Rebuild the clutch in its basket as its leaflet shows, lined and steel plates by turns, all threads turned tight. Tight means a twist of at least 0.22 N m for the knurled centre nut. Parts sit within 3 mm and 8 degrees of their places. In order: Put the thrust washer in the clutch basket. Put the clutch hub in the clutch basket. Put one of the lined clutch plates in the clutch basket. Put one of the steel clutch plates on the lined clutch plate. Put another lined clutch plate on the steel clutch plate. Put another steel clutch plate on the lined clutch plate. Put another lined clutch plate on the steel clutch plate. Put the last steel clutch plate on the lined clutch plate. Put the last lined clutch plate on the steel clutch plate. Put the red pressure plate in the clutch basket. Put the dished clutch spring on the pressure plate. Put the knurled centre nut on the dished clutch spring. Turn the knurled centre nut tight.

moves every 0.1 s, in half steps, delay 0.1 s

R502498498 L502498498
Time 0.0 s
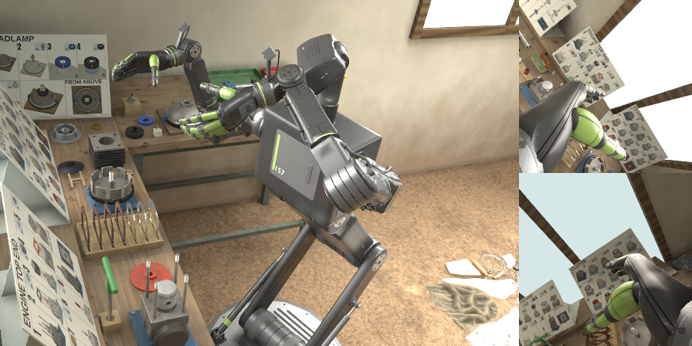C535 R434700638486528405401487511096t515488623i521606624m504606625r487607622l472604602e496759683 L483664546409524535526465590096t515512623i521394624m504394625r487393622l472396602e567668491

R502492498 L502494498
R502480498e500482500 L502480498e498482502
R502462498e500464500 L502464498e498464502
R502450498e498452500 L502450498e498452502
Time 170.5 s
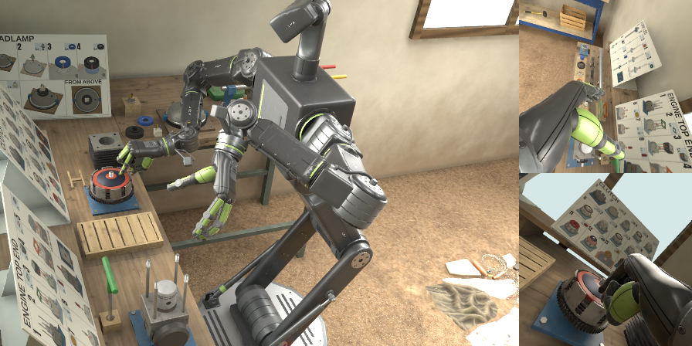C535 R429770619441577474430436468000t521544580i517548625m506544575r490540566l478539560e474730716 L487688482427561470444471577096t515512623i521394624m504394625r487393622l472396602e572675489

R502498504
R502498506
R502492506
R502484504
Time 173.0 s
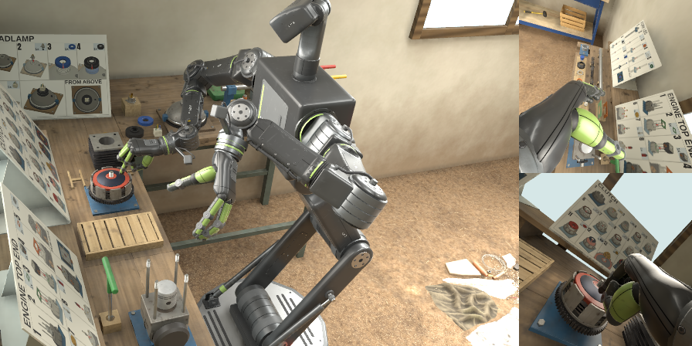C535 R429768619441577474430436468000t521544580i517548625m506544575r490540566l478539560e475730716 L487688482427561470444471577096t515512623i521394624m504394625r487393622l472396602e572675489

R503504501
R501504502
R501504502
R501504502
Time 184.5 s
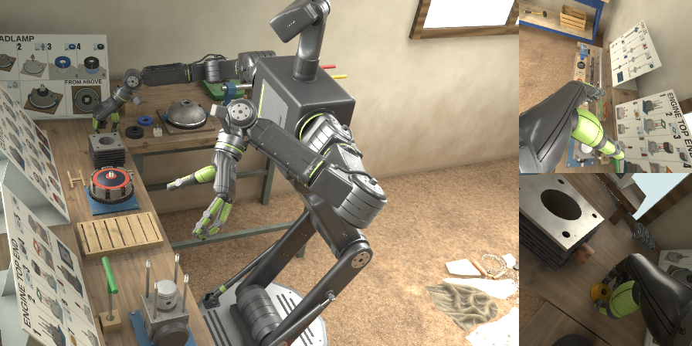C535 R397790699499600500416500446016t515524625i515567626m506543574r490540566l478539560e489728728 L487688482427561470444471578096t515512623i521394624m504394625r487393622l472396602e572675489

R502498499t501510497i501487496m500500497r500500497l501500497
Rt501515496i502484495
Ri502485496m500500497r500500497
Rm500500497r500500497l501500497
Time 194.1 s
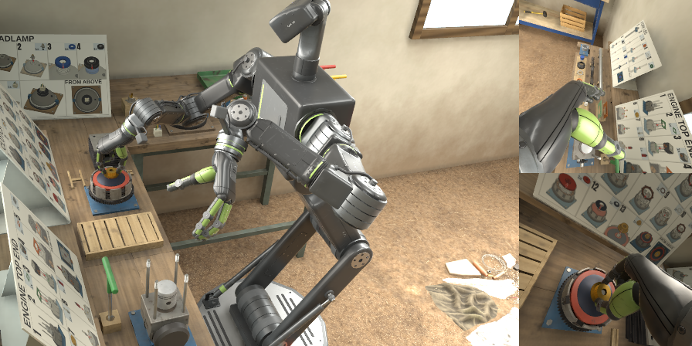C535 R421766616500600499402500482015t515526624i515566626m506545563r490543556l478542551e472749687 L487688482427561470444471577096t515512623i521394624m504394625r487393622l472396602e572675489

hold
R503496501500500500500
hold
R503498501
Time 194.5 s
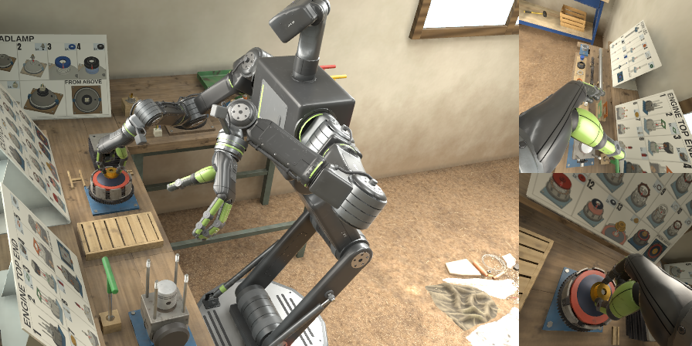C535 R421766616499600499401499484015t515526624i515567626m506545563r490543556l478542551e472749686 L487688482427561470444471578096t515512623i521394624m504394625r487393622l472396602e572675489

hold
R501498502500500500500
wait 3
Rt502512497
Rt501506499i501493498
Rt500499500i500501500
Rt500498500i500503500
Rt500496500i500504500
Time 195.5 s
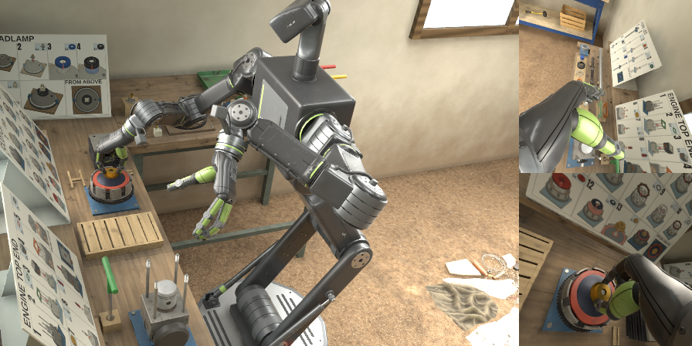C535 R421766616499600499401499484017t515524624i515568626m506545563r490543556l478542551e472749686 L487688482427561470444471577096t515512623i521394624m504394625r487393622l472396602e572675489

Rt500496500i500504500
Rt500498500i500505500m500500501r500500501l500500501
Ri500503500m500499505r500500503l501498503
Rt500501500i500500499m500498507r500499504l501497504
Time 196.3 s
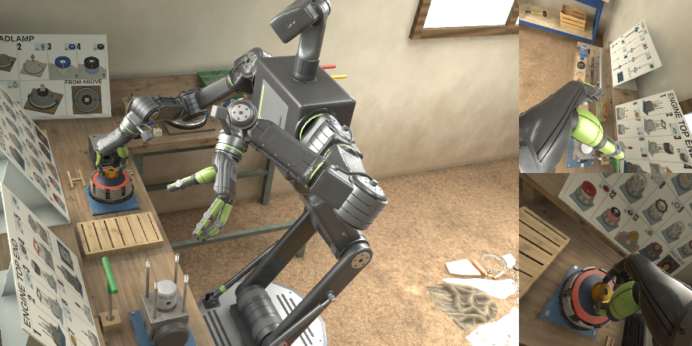C535 R421766615501600501413501451020t515522624i515572626m506543572r490541563l478540555e471746691 L487688482427561470444471577096t515512623i521394624m504394625r487393622l472396602e572675489

R500496504495392498500r500500502l501500502
R500496504497392497500m500500501
R499494503496420500500r500499501l501500502
R497494503496464500500r500499501l500500502
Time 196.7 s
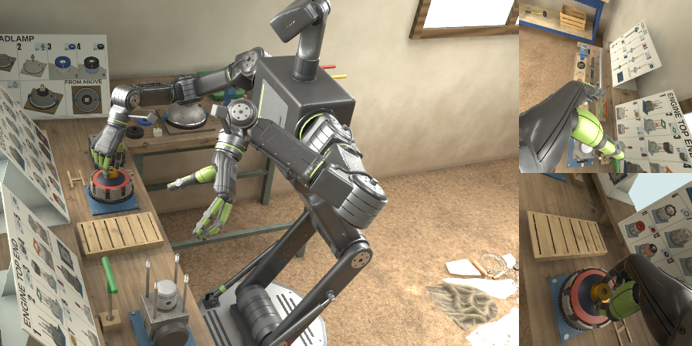C535 R421766616500600501473501404021t515522624i515572626m506543574r490541565l479539557e467737700 L487688482427561470444471577096t515512623i521394624m504394625r487393622l472396602e572675489

R500496504
R500498506500498500500
R502498504
Rl501500501
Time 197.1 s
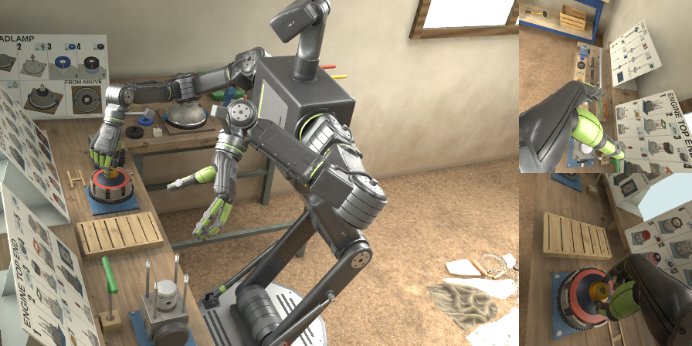C535 R421766616500600500482500402021t515522624i515572626m506543574r490540566l478539559e466736700 L487688482427561470444471577096t515512623i521394624m504394625r487393622l472396602e572675489

hold
hold
R485500526
R468502543498502501500
R469502508
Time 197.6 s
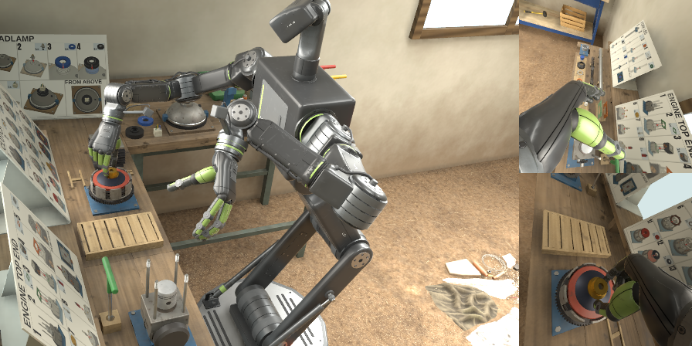C535 R418766619500600500482500402022t515522624i515575626m506543574r490540566l479539560e466735700 L487688482427561470444471577096t515512623i521394624m504394625r487393622l472396602e572675489

R487500458i500497499
R535498438
R576496452
R571496504
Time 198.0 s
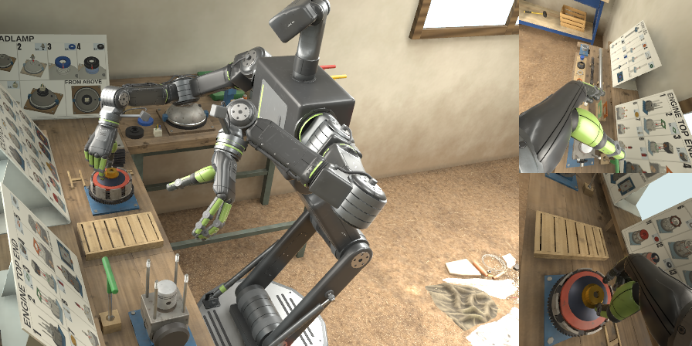C535 R420766613499600500481500402027t507515624i515571625m506543574r490540566l479539560e464736696 L487688482427561470444471578096t515512623i521394624m504394625r487393622l472396602e572675489

R538496545t510512500
R473498561
R427500545t501502500
R427500501
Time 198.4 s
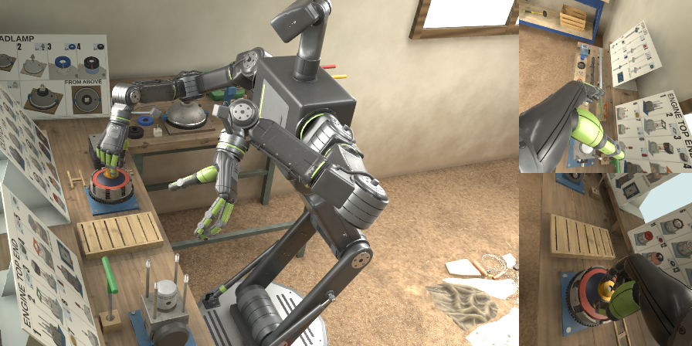C535 R423766619500600499482499402023t516523624i516579626m506543574r490540566l479539560e468735703 L488688482427561470444471577096t515512623i521394624m504394625r487393622l472396602e573675489

R466502460t499499500i499489499
R531500442i500497500
R576496458
R575496504
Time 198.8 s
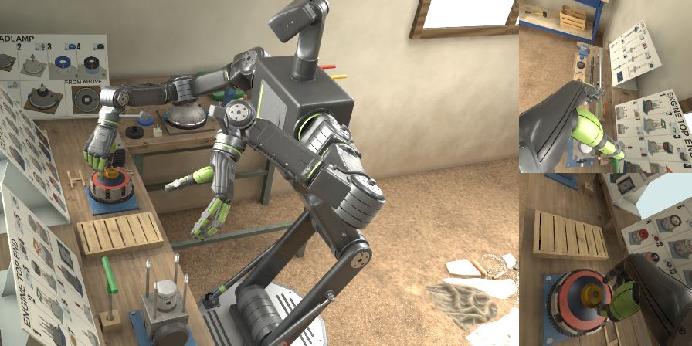C535 R419767613499600500481500402025t507517624i515571625m506543574r490540566l479539560e464736696 L486688482427561470444471578096t515512623i521394624m504394625r487393622l472396602e572675489

R543496543t511510501
R472496559t505506500
R426500545t501501500
R425502500
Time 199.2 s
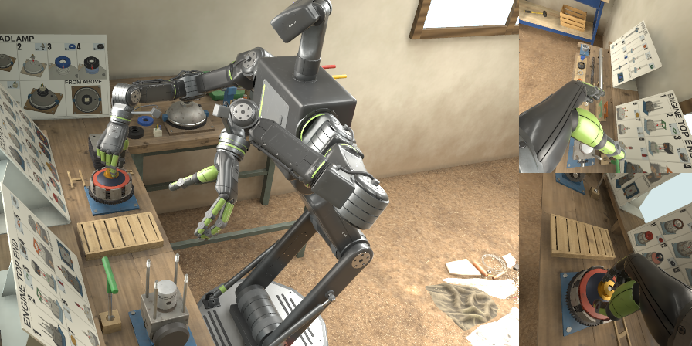C535 R423766619500600499482499402023t516523624i517579626m506543574r490540566l479539560e468735704 L488688482427561470444471577096t515512623i521394624m504394625r487393622l472396602e573675489

R465502460i499489499
R532500442i500497499
R578496458
R575496504i500501500
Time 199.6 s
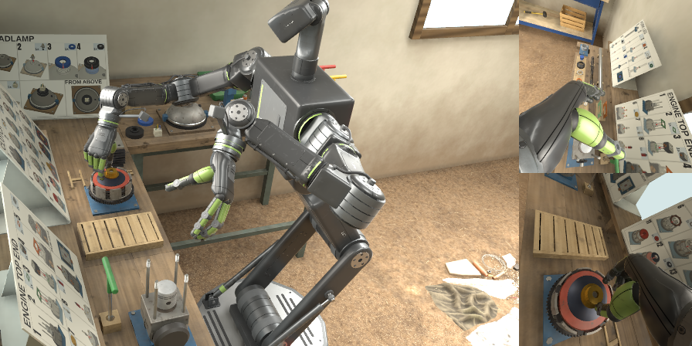C535 R419767613500600500481500402026t507516624i515571625m506543574r490540566l479539560e464736696 L486688482427561470444471578096t515512623i521394624m504394625r487393622l472396602e572675489

R541496542t510511500
R471498561t504506500
R426500547t501501500
R427500501i499497500
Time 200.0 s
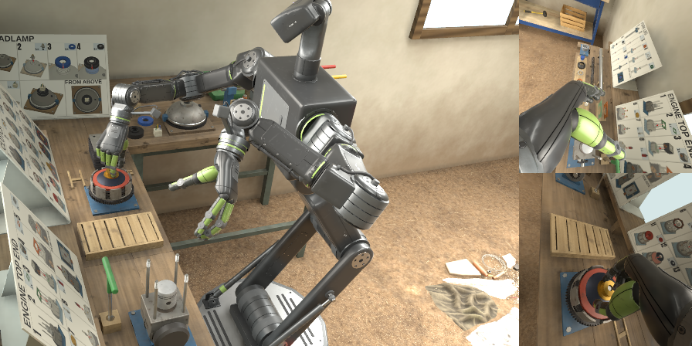C535 R423766619500600499482499402023t516523624i517579626m506543574r490540566l479539560e468735704 L488688482427561470444471577096t515512623i521394624m504394625r487393622l472396602e573675489

R465502460t499499500i499489499
R532500440
R577496456i499499500
R573496505
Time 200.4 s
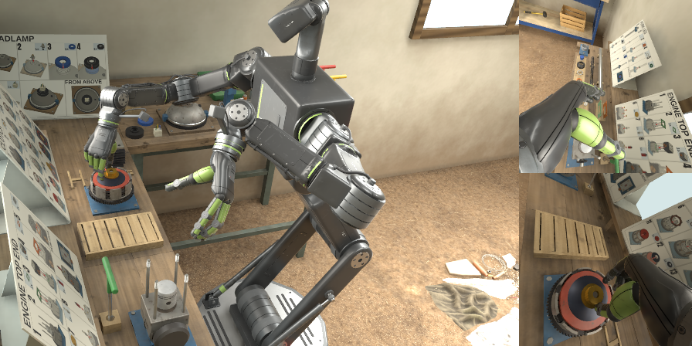C535 R419767613500600500481500402026t507516624i515571625m506543574r490540566l479539560e464736696 L486688482427561470444471578096t515512623i521394624m504394625r487393622l472396602e572675489

R539496542t510511500
R473498561
R426500545t501501500
R427500501i500497499
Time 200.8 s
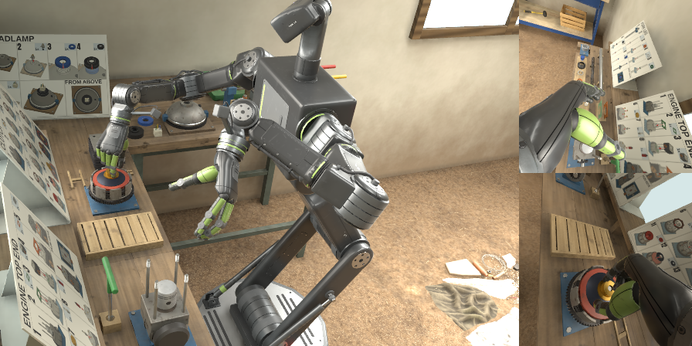C535 R423766619500600499482499402023t516523624i516579626m506543574r490540566l479539560e468735704 L488688482427561470444471577096t515512623i521394624m504394625r487393622l472396602e573675489

R465502460i500489499
R531500442i500497499
R578496458i500499500
R575496504
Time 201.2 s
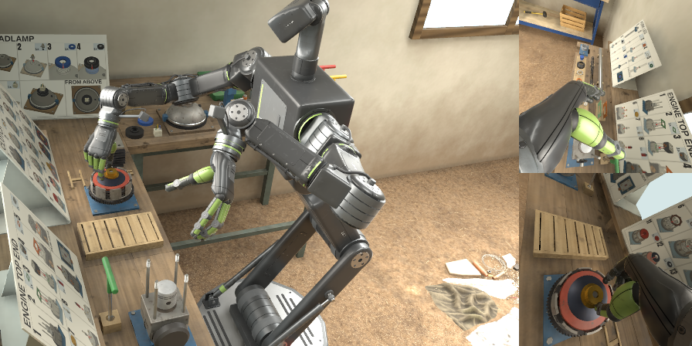C535 R419767613500600500481500402025t507517624i515571625m506543574r490540566l479539560e464736696 L486688482427561470444471578096t515512623i521394624m504394625r487393622l472396602e572675489

R541496542t510510500i500501500
R470496560
R426500545t501501500
R427500501t499500500i499497500
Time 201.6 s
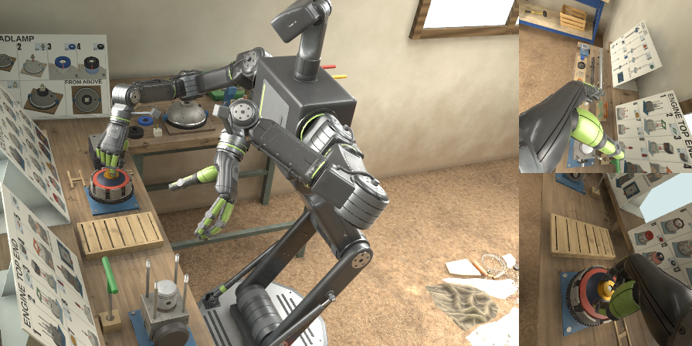C535 R423766619500600499482499402024t516522624i517579626m506543574r490540566l479539560e468735704 L488688482427561470444471577096t515512623i521394624m504394625r487393622l472396602e573675489

R465502460i499489499
R532500442i500496500
R573496457i500499500
R549496497t504502500
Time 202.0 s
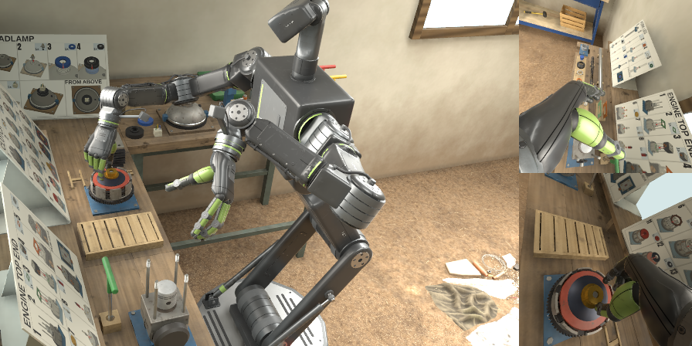C535 R419767613500600500481500402025t506517624i515571625m506543574r490540566l479539560e464736696 L486688482427561470444471578096t515512623i521394624m504394625r487393622l472396602e572675489

R502496527t511510500
R480496530t507510499
Rt502504500
Rt499500500
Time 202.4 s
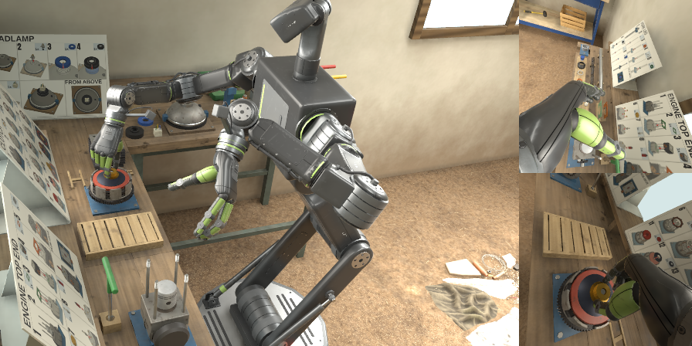C535 R421767616500600500481500402019t517523624i515571625m506543574r490540566l479539560e466735700 L487688482427561470444471577096t515512623i521394624m504394625r487393622l472396602e572675489

hold
R508498503
R528498510500498500500
R538498519
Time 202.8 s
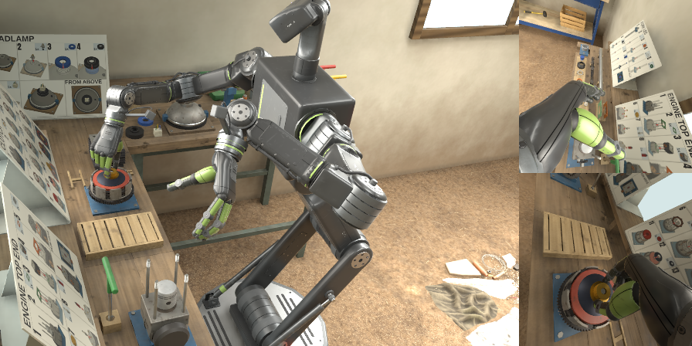C535 R422767616500600500481500402020t515523624i515571625m506543574r490540566l479539560e466735700 L487688482427561470444471577096t515512623i521394624m504394625r487393622l472396602e572675489

R492498533
R438498534i500499500
R429500501503502501500
R463502461i499487499
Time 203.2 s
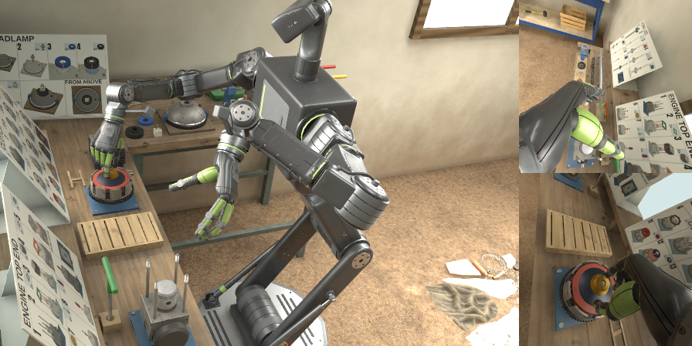C535 R418766620500600500482500402023t515522624i515578626m506543574r490540566l479539560e467734703 L488688481427561470444471577096t515512623i521394624m504394625r487393622l472396602e573675489

R531500442i500496499
R575496457i500499500
R572496503i500501500
R539496542t509509500
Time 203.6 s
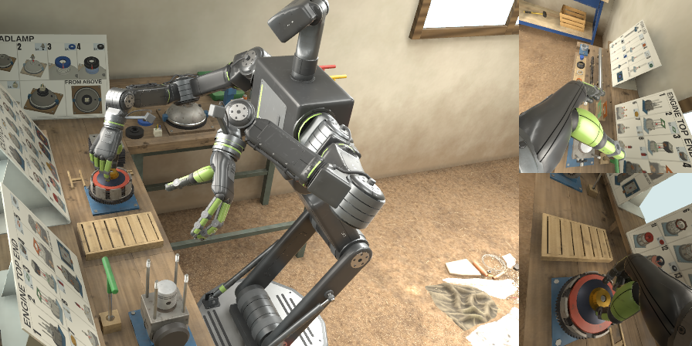C535 R424767612500600501482501402027t510515624i515571625m506543574r490540566l479539560e465736698 L486688482427561470444471578096t515512623i521394624m504394625r487393622l472396602e572675489

R471496561
R426500545t501501500
R425500500
R463502461t499500500i498488499
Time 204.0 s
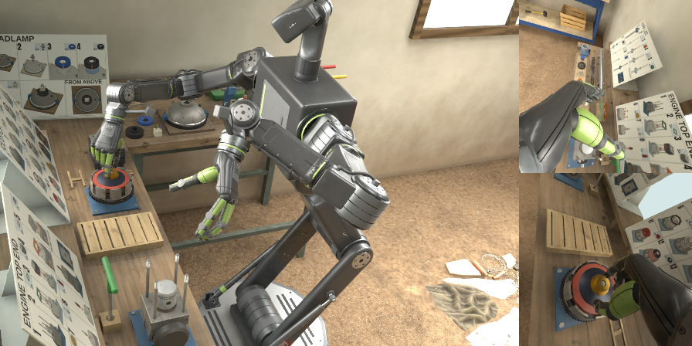C535 R418766620500600500482500402023t516522624i516579626m506543574r490540566l479539560e467734703 L488688481427561470444471577096t515512623i521394624m504394625r487393622l472396602e573675489

R531500442
R576496458i500499500
R573496505t503502500
R540496544t510509500
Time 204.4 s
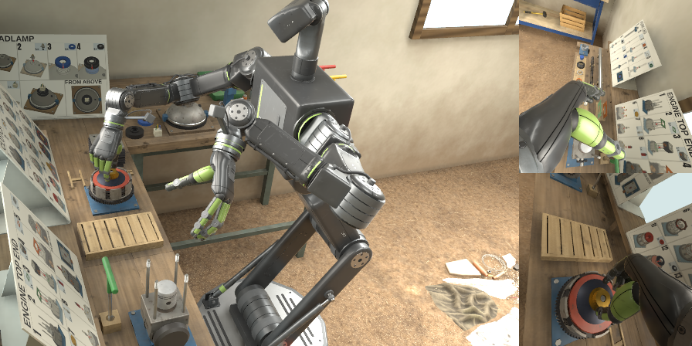C535 R424767612500600501482501402027t510515625i515571625m506543574r490540566l479539560e465736698 L486688482427561470444471578096t515512623i521394624m504394625r487393622l472396602e572675489

R471496561t504504500
R426500545t501501500
R425500500t499500500
R463502461i498487499
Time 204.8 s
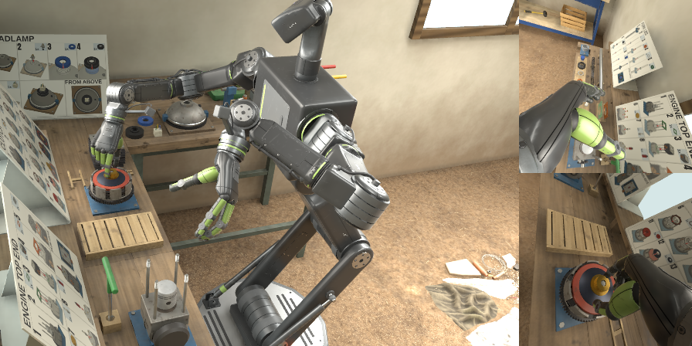C535 R418767620500600500482500402024t516522624i516579626m506543574r490540566l479539560e467734703 L488688481427561470444471577096t515512623i521394624m504394625r487393622l472396602e573675489

R531500442i499496499
R576496458i500499500
R573496505
R537496543t509509500
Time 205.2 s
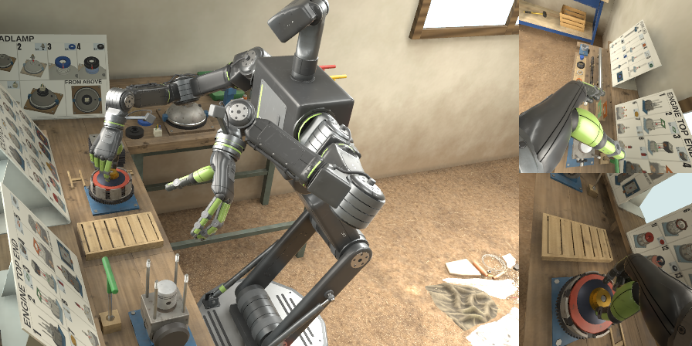C535 R424767612500600500482500402027t511515625i515571625m506543574r490540566l479539560e465736698 L486688482427561470444471578096t515512623i521394624m504394625r487393622l472396602e572675489

R470496560t503504500
R426500545t501501500
R425500502
R463502461t499500500i499488499
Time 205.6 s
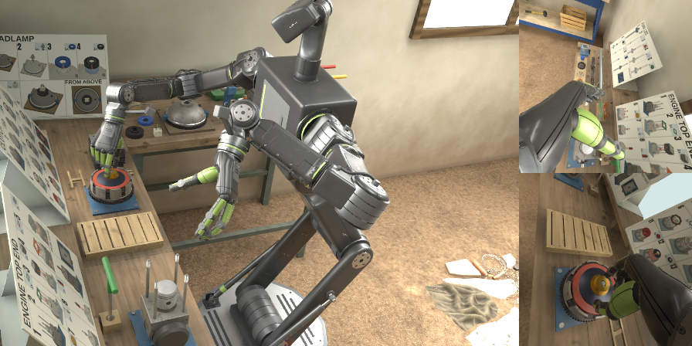C535 R418767620500600500482500402023t516522624i516578626m506543574r490540566l479539560e467734703 L488688481427561470444471577096t515512623i521394624m504394625r487393622l472396602e573675489

R532500442
R576496458i499499500
R573496505
R540496544t510509500i500501500
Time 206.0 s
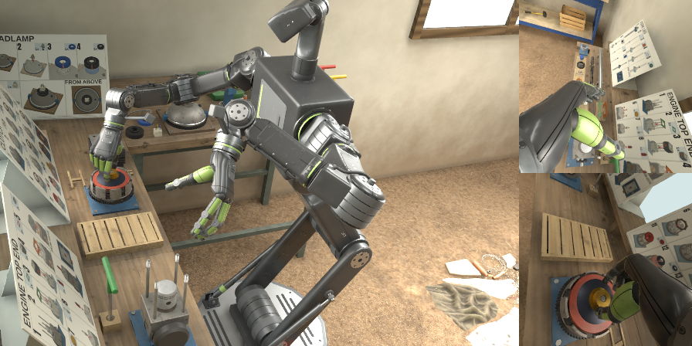C535 R424767612500600501482501402027t510515625i515571626m506543574r490540566l479539560e465736698 L486688482427561470444471578096t515512623i521394624m504394625r487393622l472396602e572675489

R471496561
R425500543t501501500
R425500500t499500500
R463502461i498487499
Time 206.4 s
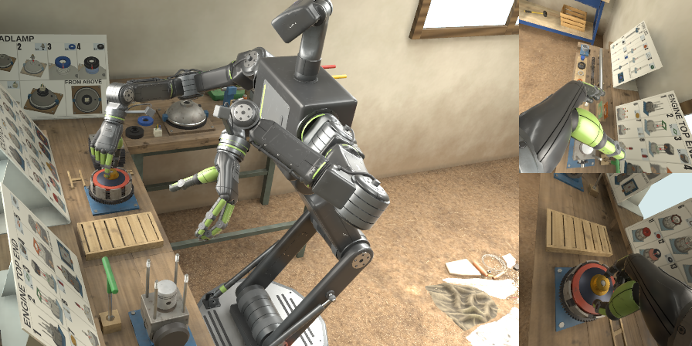C535 R418767620500600500482500402024t516522625i516579626m506543574r490540566l479539560e467734703 L488688481427561470444471577096t515512623i521394624m504394625r487393622l472396602e573675489

R531500442i499495499
R573496457i500499500
R549494497
R501496528t509509500i500501500
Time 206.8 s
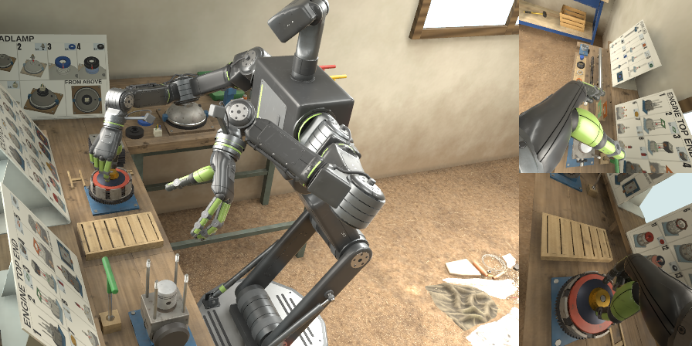C535 R424767612500600501482501402028t510514625i515571625m506543574r490540566l479539560e465736698 L486688482427561470444471578096t515512623i521394624m504394625r487393622l472396602e572675489

R481496532t505508499
Rt502503500
R497500503t499500500
hold
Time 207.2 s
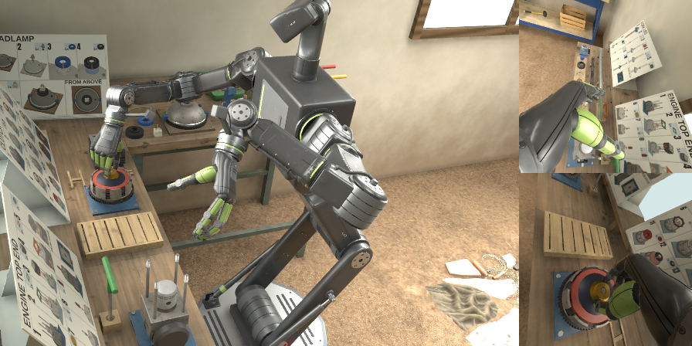C535 R421767616500600500482500402019t517524624i515571625m506543574r490540566l479539560e466735700 L487688482427561470444471577096t515512623i521394624m504394625r487393622l472396602e572675489

R506498504
R527498508
R538498515
R490500530
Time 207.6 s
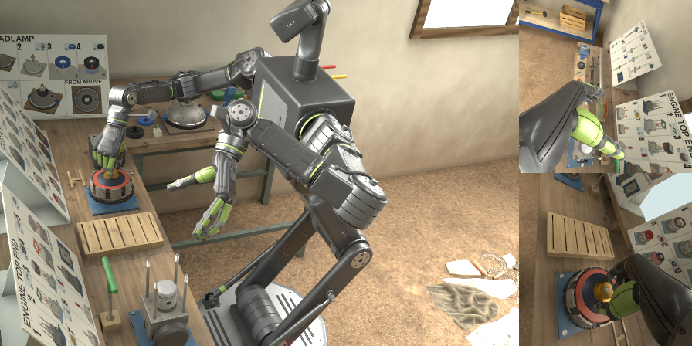C535 R424767617500600500482500402021t515523624i515573625m506543574r490540566l479539560e467735702 L487688482427561470444471577096t515512623i521394624m504394625r487393622l472396602e572675489

R436500534i500498500
R429500501500502500500
R465502460i499486499
R530500440i500496500
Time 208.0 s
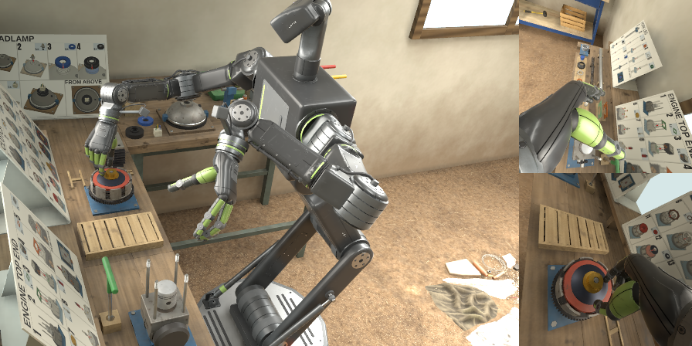C535 R416767618501600500482500402020t515522624i515573626m506543574r490540566l479539560e465734701 L487688482427561470444471577096t515512623i521394624m504394625r487393622l472396602e572675489

R571496456i500499500
R549494497i500501500
R505496528t510509500i500501500
R482496531t508509499
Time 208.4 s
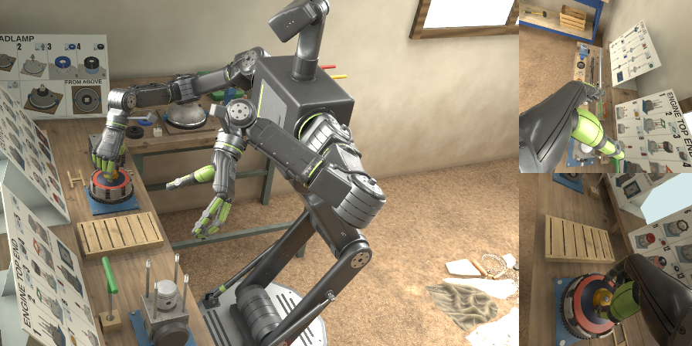C535 R423767614500600500482500402024t512518625i515571625m506543574r490540566l479539560e466736699 L487688482427561470444471578096t515512623i521394624m504394625r487393622l472396602e572675489

R490500513t503503500
Rt501500500
hold
Rt499499500
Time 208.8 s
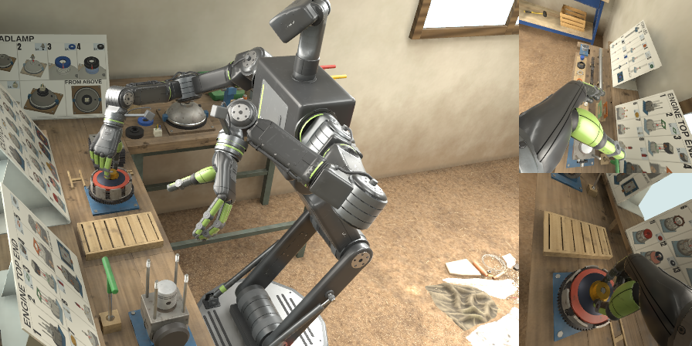C535 R421767616500600500482500402019t516523624i515571626m506543574r490540566l479539560e466735700 L487688482427561470444471577096t515512623i521394624m504394625r487393622l472396602e572675489

R501498502
R501502502501500502500t499504500i500495500
hold
Rt500504500i500494500
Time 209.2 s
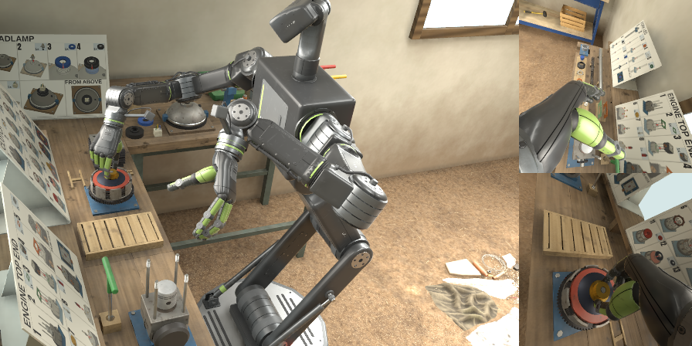C535 R421768616500600500482500402017t515524624i515570626m506543574r490540566l479539560e466735700 L487688482427561470444471577096t515512623i521394624m504394625r487393622l472396602e572675489

Rt500499500i500493499
Rt500501500i500496499
Rt501514497i502485496m500500499r500500499l500500499
Rt502527492i504475491m500500497r500500497l500500497
Rt504534487i506467486
R502500504500502500500t503533487m500500497r500500497
R502500504500516500500i506466486m500500497r500500497l501501498
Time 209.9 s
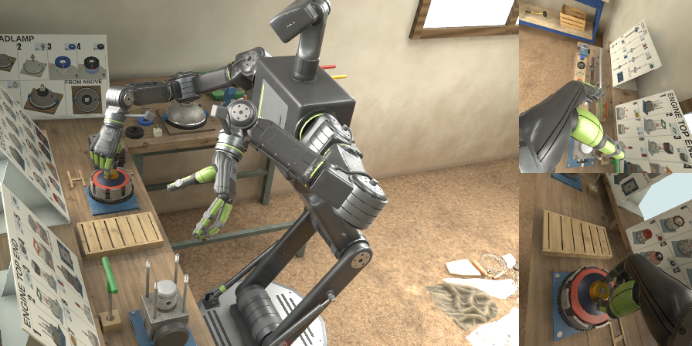C535 R421767616500600500482500402013t515527624i515568625m506544572r490540563l479539557e466735700 L487688482427561470444471577096t515512623i521394624m504394625r487393622l472396602e572675489

R501500502502530499500m500500497l501501498
R501500502502536499500i506466485m500500497r500500497l501501498
R501500502503536501500t505532487m500500497r500501497l500500498
R500500504503522501500
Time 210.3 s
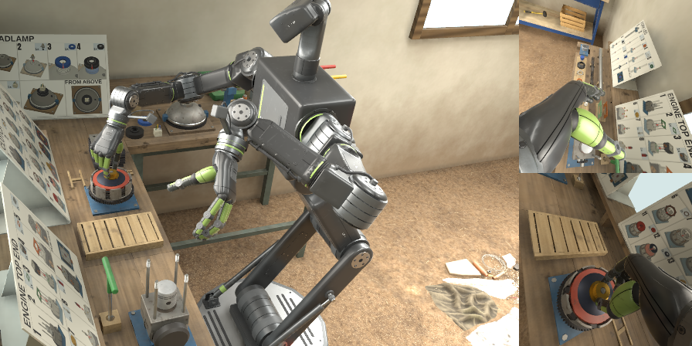C535 R421767616500600499464500407013t513527624i517568626m506544568r490540561l479540555e468736702 L487688482427561470444471577096t515512623i521394624m504394625r487393622l472396602e572675489

R499500503m500500497r500501497l500500498
R499500503500502500500
hold
Rt506533487m500501498r500501499l500501499
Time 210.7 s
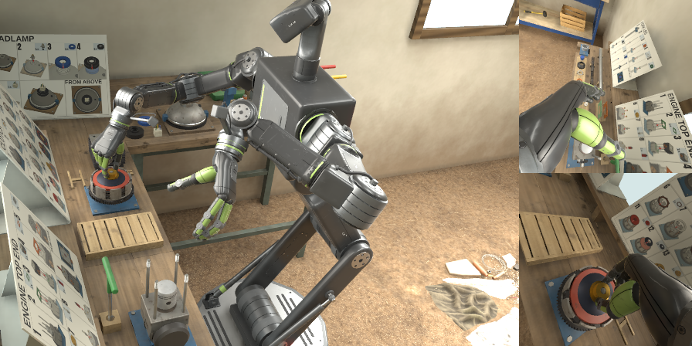C535 R421767616500600499456499410013t514527624i515567626m507544565r490541557l479541553e468737702 L487688482427561470444471577096t515512623i521394624m504394625r487393622l472396602e572675489

R499500503502504499500
R499500503502516499500
R501500502503528501500r499501499l500501499
R502500504503534501500
